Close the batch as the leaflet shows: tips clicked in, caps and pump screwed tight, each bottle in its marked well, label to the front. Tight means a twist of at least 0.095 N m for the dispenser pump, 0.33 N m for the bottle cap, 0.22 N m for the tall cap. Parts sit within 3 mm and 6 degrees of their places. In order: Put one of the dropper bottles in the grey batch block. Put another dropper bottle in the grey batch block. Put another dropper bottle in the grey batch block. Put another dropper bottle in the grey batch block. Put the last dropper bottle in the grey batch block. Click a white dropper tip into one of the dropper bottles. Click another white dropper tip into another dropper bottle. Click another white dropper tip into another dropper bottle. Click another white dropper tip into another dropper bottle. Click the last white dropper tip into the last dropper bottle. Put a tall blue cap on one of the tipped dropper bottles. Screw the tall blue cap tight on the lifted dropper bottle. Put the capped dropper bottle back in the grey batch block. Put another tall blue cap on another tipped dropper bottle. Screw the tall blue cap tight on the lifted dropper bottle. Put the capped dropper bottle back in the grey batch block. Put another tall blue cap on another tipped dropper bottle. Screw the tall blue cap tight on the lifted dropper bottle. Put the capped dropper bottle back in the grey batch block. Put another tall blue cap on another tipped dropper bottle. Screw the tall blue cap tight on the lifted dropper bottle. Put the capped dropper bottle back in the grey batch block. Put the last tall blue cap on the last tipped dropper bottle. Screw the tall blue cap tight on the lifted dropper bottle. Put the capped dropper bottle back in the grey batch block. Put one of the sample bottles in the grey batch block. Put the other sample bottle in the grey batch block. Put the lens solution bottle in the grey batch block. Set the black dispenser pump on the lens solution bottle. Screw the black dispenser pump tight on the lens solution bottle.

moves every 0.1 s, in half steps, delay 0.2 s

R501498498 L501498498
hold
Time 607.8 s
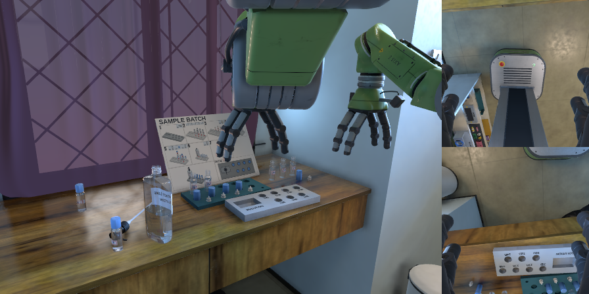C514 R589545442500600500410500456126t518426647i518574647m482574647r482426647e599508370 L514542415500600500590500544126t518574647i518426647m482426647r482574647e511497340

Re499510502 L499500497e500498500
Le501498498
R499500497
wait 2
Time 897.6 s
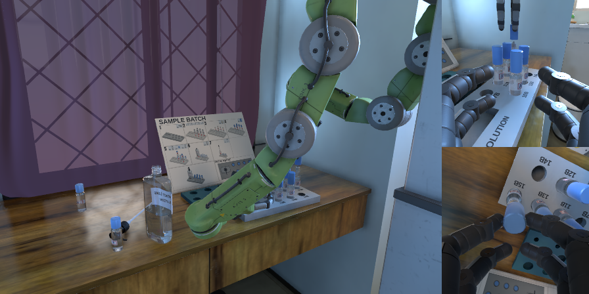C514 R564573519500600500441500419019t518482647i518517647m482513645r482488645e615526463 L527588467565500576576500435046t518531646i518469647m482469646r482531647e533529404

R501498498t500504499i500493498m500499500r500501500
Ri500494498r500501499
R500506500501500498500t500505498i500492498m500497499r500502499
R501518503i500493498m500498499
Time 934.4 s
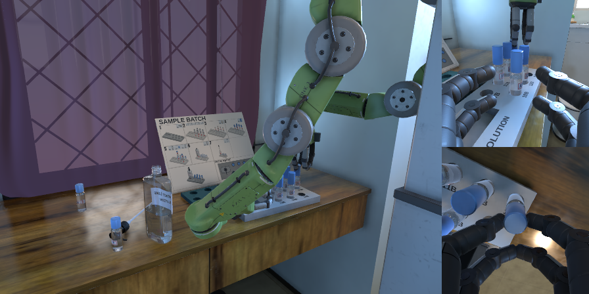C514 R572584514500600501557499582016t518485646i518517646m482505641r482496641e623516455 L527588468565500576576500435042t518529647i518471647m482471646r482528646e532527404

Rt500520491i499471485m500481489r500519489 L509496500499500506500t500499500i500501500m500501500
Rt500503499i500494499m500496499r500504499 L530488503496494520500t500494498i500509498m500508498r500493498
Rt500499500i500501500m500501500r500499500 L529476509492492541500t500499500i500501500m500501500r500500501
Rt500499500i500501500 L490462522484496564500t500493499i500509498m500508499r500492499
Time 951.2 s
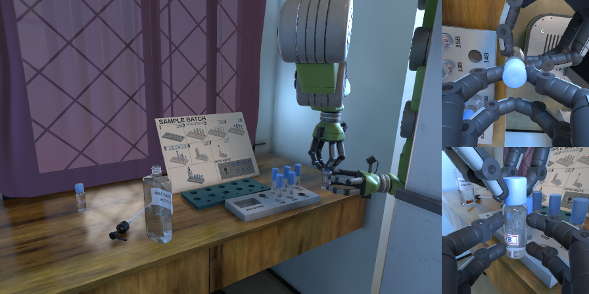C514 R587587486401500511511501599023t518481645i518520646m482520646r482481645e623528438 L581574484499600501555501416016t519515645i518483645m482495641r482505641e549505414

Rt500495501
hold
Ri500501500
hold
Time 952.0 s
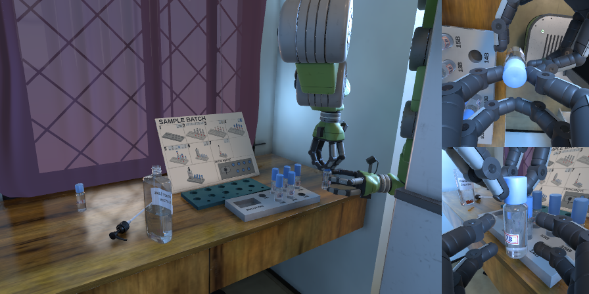C514 R587587486401500511511501599041t518472646i518529646m482528646r482471646e623528438 L581574484499600501555501417016t519515645i518483645m482495641r482505641e549505414

L448452504500504500500e489492492
L429444509500508500500e488490493
L414440517500512500500e488490501
L402452522499514502500e489494508
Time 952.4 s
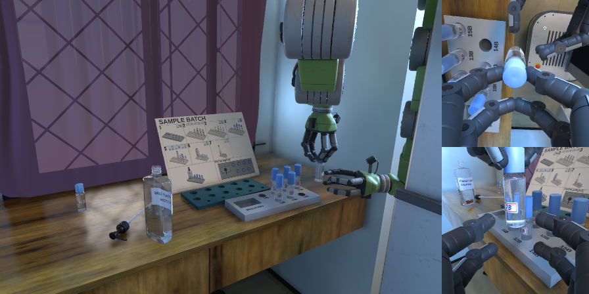C514 R587587486401500511511501599041t518472646i518529646m482528646r482471646e623528438 L573566485500600501554501416016t519515645i518483645m482495641r482505641e547503411

L394468527499516502500
L390494532499516502500
L392518533501516503500
L402548529501516503500
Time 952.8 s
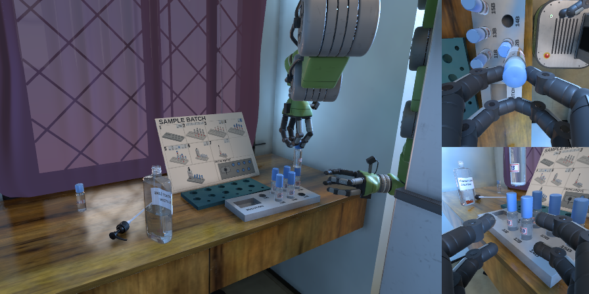C514 R587587486401500511511501599041t518472646i518529646m482528646r482471646e623528438 L553556489501600501545501411016t519515645i518483645m482495641r482505641e544502412

L419570524501516503500
L447590514501516503500
L471598507503514504500
L490584501504510502500
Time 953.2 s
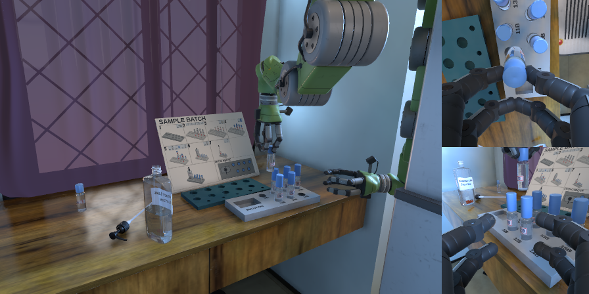C514 R587587486401500511511501599041t518472646i518529646m482528646r482471646e623528438 L533564495500600501535500406016t519515645i518483645m482495641r482505641e541506418

L499558497502506501500
L502528496
hold
L501500498
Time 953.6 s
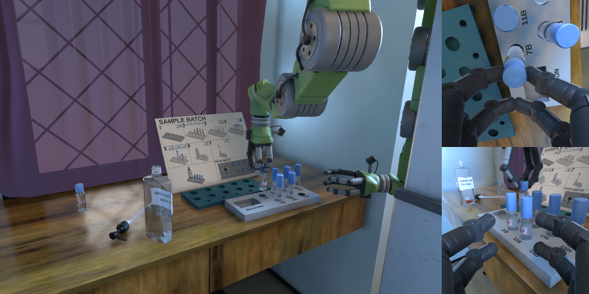C514 R587587486401500511511501599041t518472646i518529646m482528646r482471646e623528438 L529581496500600501528501404016t519515645i518483645m482495641r482505642e540512420

L501500498
L501502498
L501514498
L501526498
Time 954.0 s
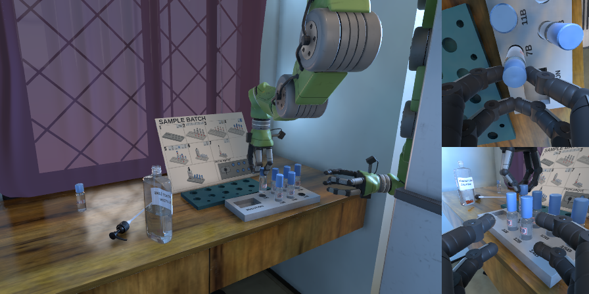C514 R587587486401500511511501599041t518472646i518529646m482528646r482471646e623528438 L529582496500600501528501404016t519515645i518483645m482495641r482505642e540512420

L499532497
L499530497
L501518498
hold
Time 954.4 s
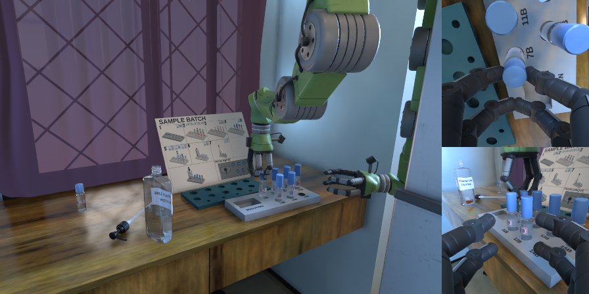C514 R587587486401500511511501599041t518472646i518529646m482528646r482471646e623528438 L529587496500600501528501404016t519515645i518483645m482495641r482505642e540514420

hold
hold
R478486502 Lt500474487i500538479m500527483r500473483
R455474508 Lt500491496i500514495m500510495r500490495
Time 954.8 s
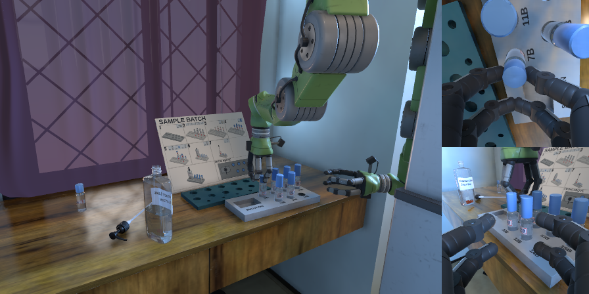C514 R587587486401500511511501599041t518472646i518529646m482528646r482471646e623528438 L529589496500600501527501404016t519515645i518483645m482495641r482505642e540514420

R429460509 Lt500501500i500500501m500500501r500500501
R414450513 Lt500501500i500499500m500499500r500501500
R406444511 Lt500501500i500499500m500499500r500501500
R405442512 L501498498t500502500i500498500m500499499r500501499
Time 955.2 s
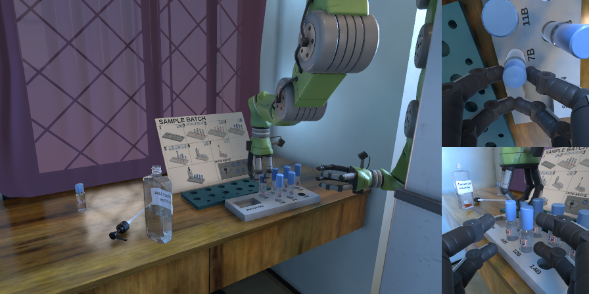C514 R579582488401500511511501599041t518471646i518529646m482528646r482471646e624526431 L529589496500600501527501404018t519516645i518482646m482494643r482506642e540514420

R406440511 L501486498t500506500i500495499m500493500r500508500
R410436506 L499470497t500509500i500493500m500487502r500513502
R422428492 L493460496t500506500i500495500m500486503r500514503
R435418477 L482462488t500502501i500498501m500489503r500511503
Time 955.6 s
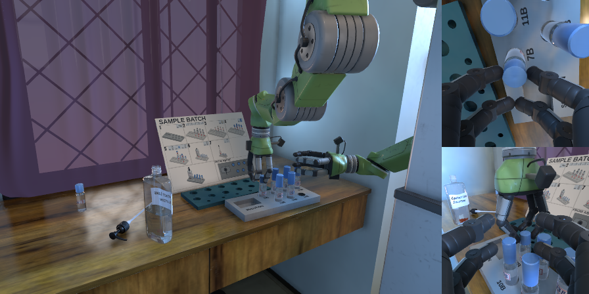C514 R559571490401500510510501599041t518471646i518529646m482528646r482471646e635524424 L529588496500600501528501404025t519519646i518479646m482491642r482508642e540514420

R466414454 L455478474m500493502r500507502
R497414437 L431496460
R526422426 L413506451
R544430422 L409508446500500500500e491514475
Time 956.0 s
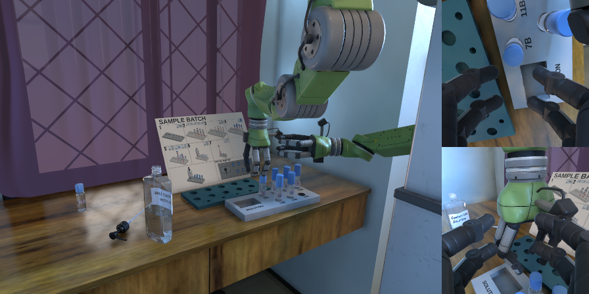C514 R546555486401501511511501599041t518471646i518528646m482529646r482471646e647520422 L525582494500600501527501404035t519525646i518474646m482477646r482523646e540512417

R558438422 L423506454
R562442422 L441506466
R562444422 L468502483
R560446426 L489500494
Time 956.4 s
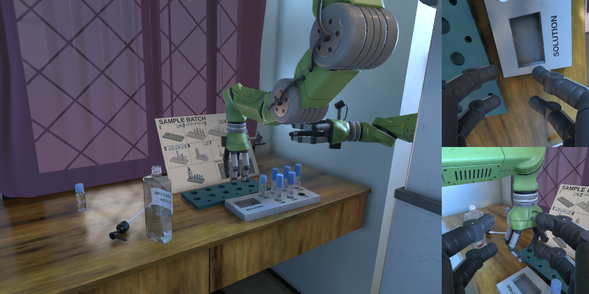C514 R554540471401501511511501599041t518471646i518528646m482528646r482471646e661508410 L507583484501600502528501404034t519525647i518475647m482476646r482524646e538514412

R549454438
R535466451 L500500500
R520482472
hold
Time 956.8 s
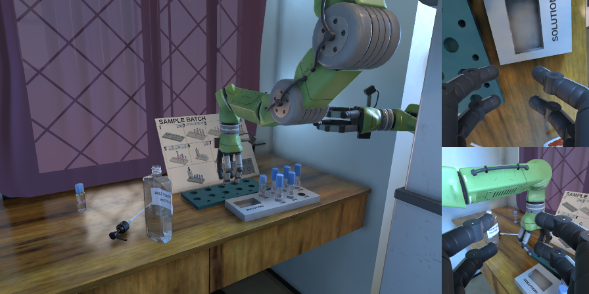C514 R566529456401501512512501599041t518471646i518528646m482528646r482471646e671495395 L503583481500600501527501404034t519525647i518475647m482476646r482524646e537514412

hold
hold
hold
hold
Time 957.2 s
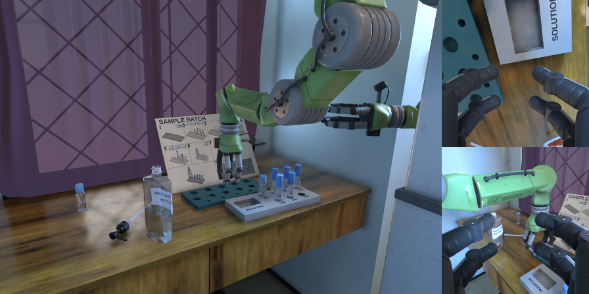C514 R569527453401500511511501599041t518471646i518528646m482528646r482471646e673492392 L503583481500600501528501404034t519525647i518475647m482476646r482524646e537515412

B502503500
B506511500
B513523500
B519535499
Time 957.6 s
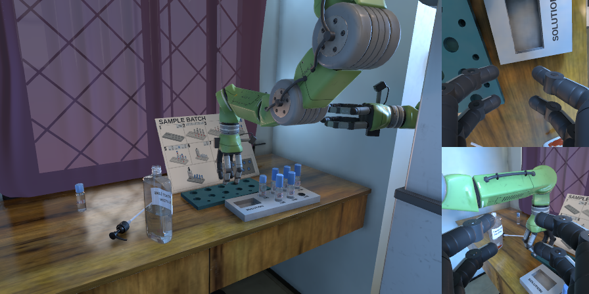C514 R569527453401500511511501599041t518471646i518528646m482528646r482471646e673492392 L503583481500600501528501404034t519525647i518475647m482476646r482524646e537515412

B525545499
R482500499 B528552499
B530556499
B530557499
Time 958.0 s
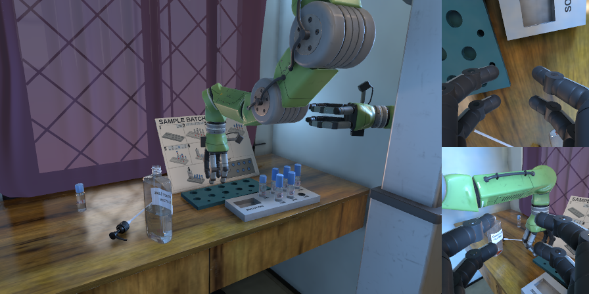C514 R555527453401500511511501599041t518471646i518528646m482528646r482471646e658492392 L489583481499600501527501404034t519525647i518475647m482476646r482524646e522515412

B530554499
B526547500
B521539500
B515529499
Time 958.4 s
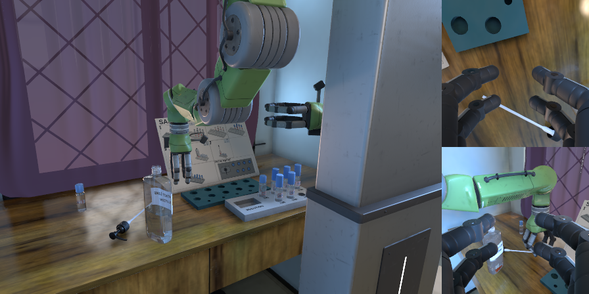C514 R526527453401500512512501599041t518471646i518528646m482528646r482471646e632492392 L461584482500600501527501404034t519525647i518475647m482476646r482524646e495515412

B509517499
hold
hold
hold
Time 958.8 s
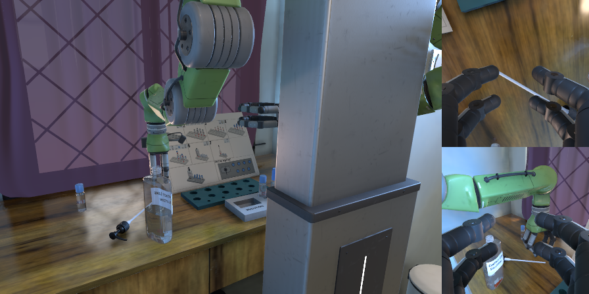C514 R511527453401501512512501599041t518471646i518528646m482528646r482471646e617492392 L446584482500600501527501404034t519525647i518475647m482476646r482524646e481514412

hold
hold
hold
hold
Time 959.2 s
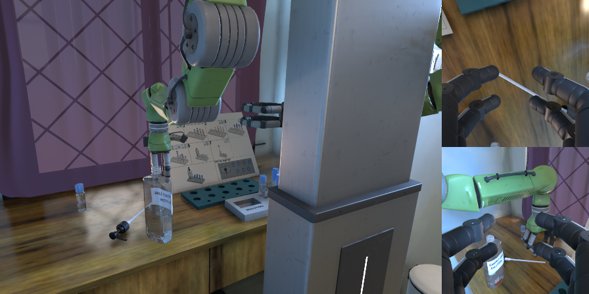C514 R514527453401500512512501599041t518471646i518528646m482528646r482471646e617492392 L448583482499600501527501404034t519525647i518475647m482476646r482524646e481515412

hold
hold
hold
L478498499500522500500t500502500i500498500m500497500r500503500
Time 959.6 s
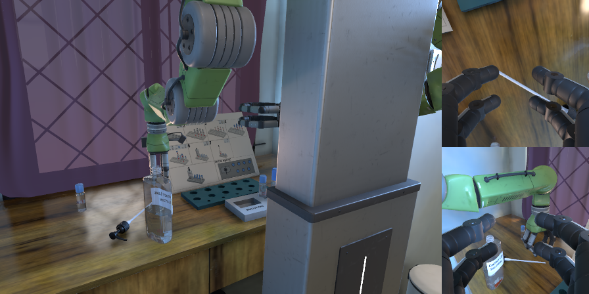C514 R512527453401500512512501599041t518471646i518528646m482528646r482471646e617492392 L447584482500600501527501404034t519525647i518475647m482476646r482524646e481515412

L450498501500548500500
L425498501500570500500
L410500500499584502500
L403498499499590502500
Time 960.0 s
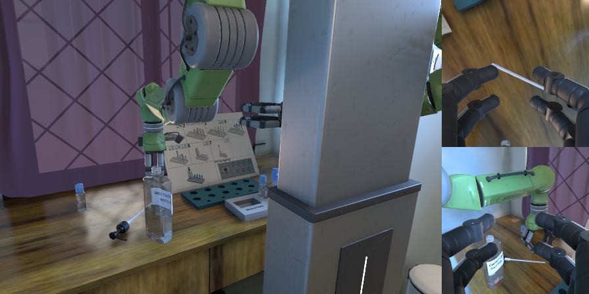C514 R513527453401500512512501599041t518471646i518528646m482528646r482471646e617492392 L442583482500600501511501401037t519526647i518474647m482474646r482526646e479515414

L405496499499592502500
L407494500501592503500
L407496500501592503500
L405496499501592503500
